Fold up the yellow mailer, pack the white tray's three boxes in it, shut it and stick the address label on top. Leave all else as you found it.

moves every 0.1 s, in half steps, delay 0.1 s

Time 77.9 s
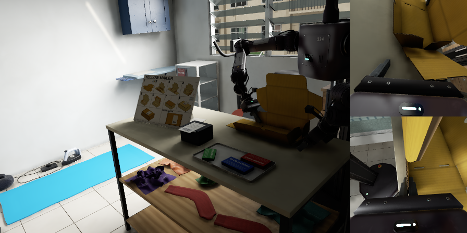C519 R605631588536572441418495443002e605540690 L626622501489574567583470547100e700533469

L459482533504508476500
L460484535501508482500
L471486542498506485500e437486519
L493490546496504491500
L513492547495502497491
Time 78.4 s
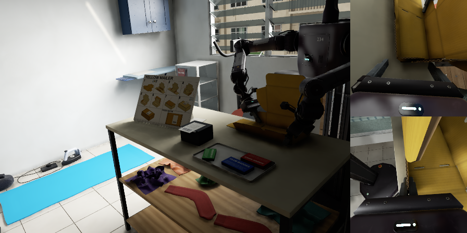C519 R605631588537572441418495443002e605540690 L616617511508573568578453541110e679531474

L528494546494500499500
R512532509507498498500 L528496546492498500482
L511502540480500499500
L492504533467502500476
L481502526460500502500
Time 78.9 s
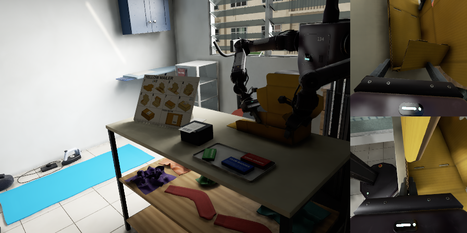C519 R606631589537572442419495442002e605540690 L621616522511579561577455544093e682530473

L480506524459500506493
L485512519460498511500
L488518515461498515500
L488532514462498519500e479492509
L486542515466498520500
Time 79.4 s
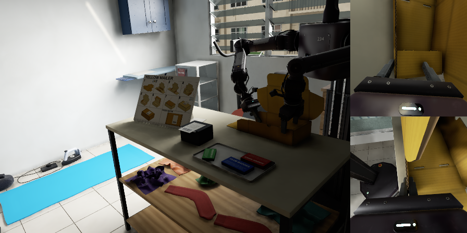C519 R606631589536573442419495442002e605540689 L617617526507596528579478557077e675526476

L488544515475498516500
L493546513485498509496
L497542503489498503500
L503536497490500499494
L510520486487500493500
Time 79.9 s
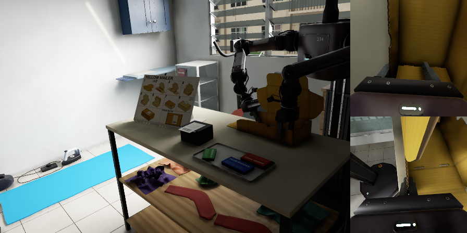C519 R606631589537572442419495442002e605540690 L614628529496600507580499560077e667528480

L517508475485500488500
L518502469486502490500
L518498469489502493497
L519498472
L521500466e517492490
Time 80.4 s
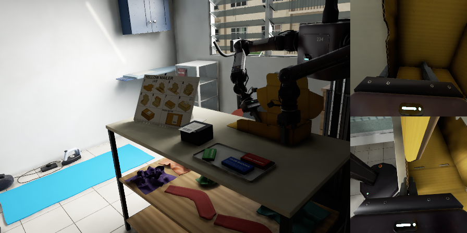C519 R606631589537572441419495442002e605540690 L617630525502600496580501560069e663528482

L523502465497502497500
L523502467
hold
L507502487
hold
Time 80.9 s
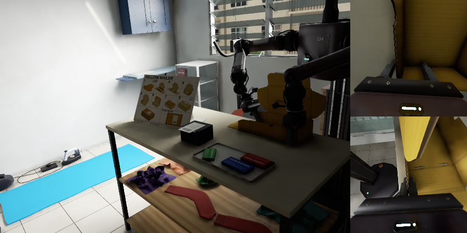C519 R606631588538572442420495441002e605540689 L621630519503600496579501561068e668526479

hold
L511506488494498507486
L511508488492492515469
L506508483489494518500
R506534510 L495508480485498519463
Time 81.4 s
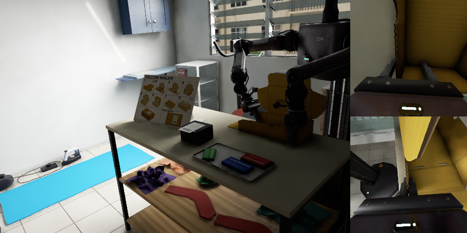C519 R606631588538573442420495441002e604540689 L622630519497600493576507565068e670527478

L489508477481500518500
L487508476481502520475
L491512479481504520500
L495514488481504520503
L496518491483502516500
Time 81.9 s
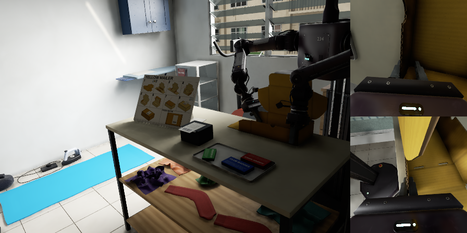C519 R607630588537573442419495442002e605540689 L619630516480596480572528564034e670528478

L500520494487500511500e481508510
L499522496489500512500e479508509
L499524498488500514500
hold
L499526498
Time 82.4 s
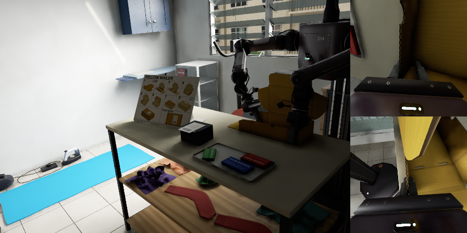C519 R607630588537573442419495442002e605540689 L618630515474593474570536561037e668527479

hold
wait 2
R498502500500500500500
L499526498491500512500
hold
hold
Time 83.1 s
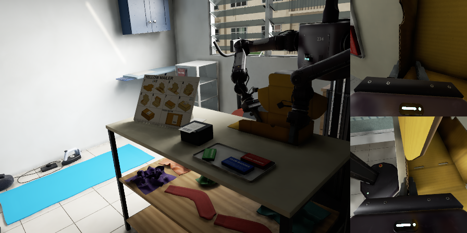C519 R607630588537573442419495441002e605540689 L618630515475593474571536561037e668527479

R502500500500500500500
hold
hold
hold
R500500500500500500518
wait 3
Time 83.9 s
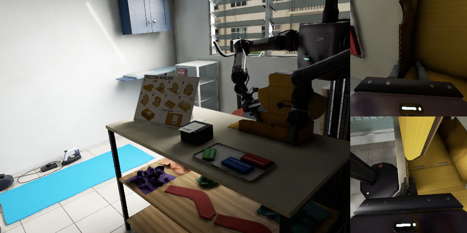C519 R607630588537573442419495442002e605540689 L618630516475593474571536560037e668527479

hold
hold
R500500498502498499504
R501500502505492497500
R499496506504486499500 L498524500494498509497
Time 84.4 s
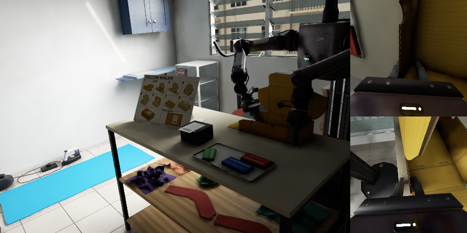C519 R607630588538573444420496440024e605540689 L618630516475593474571536560037e668527479

R491480510502486500500 L494516507504498501500
R483462516500490500500 L490506516517498490496
R477450527 L486494521524500486500
R472444538 L486480521525500482497
R473442543500500502500 L492472523528498480500
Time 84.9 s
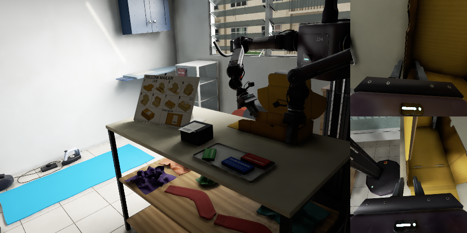C519 R602622594543574448425497434024e604535689 L616629519486598488574519565030e670527478

R476450537 L495474521526498480500
R487472519 L497486512516500487500
R497492505
hold
L502500499500500502470
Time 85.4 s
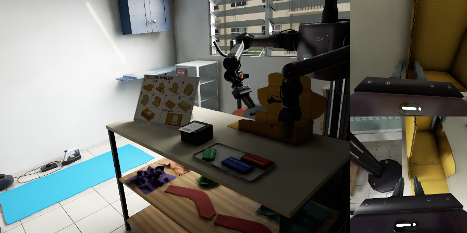C519 R597613600543574448425497434024e608530695 L615625522498600503574500567030e670526479

hold
hold
hold
L500500500
hold
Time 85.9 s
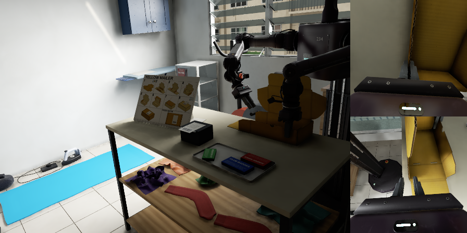C519 R597613600543574448425497434024e608530695 L615625522497600502574500567003e670526478

hold
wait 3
L498500500
L482500499500506500500
L464500497500510500500
R500500500 L457500497500512500500
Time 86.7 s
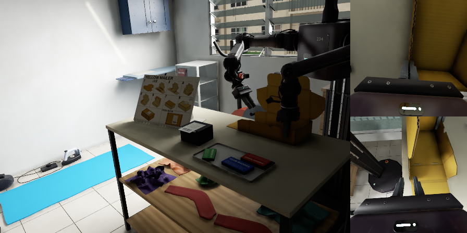C519 R597613600543574448425496434024e608530695 L610625521498600502577500564003e667526480

L455500497500512500500e468494521
L458500496500512500500e467494523
L462500497500510502528e472498520
L480500499
hold
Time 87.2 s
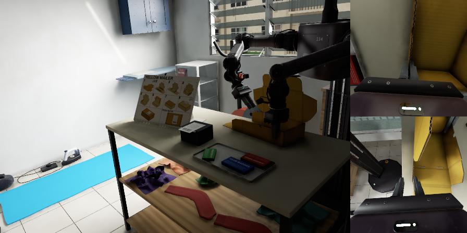C519 R597613600543574448425497434024e608530695 L600625521498600502583500556003e660525484

L502500499
hold
hold
hold
hold
